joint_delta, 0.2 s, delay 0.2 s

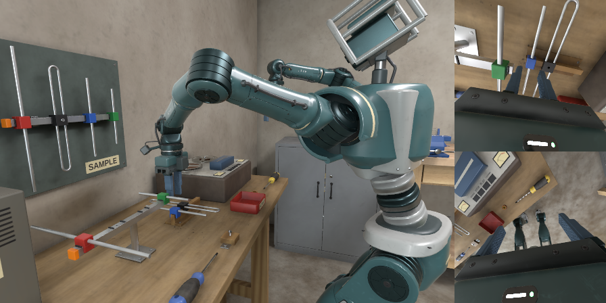R joints 121 24 -97 85 -62 98 -118, 458 -85 305, 0 0 -100, 0 -100 0, 110. L joints -39 118 21 96 111 -68 42, 433 439 102, 0 0 -100, 44 -90 0, 33. Torso joints 377. Base. Camera -249 823 366, 74 -65 -18, -67 -75 -2

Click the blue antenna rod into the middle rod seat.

L477500499500493525503500 B500500500
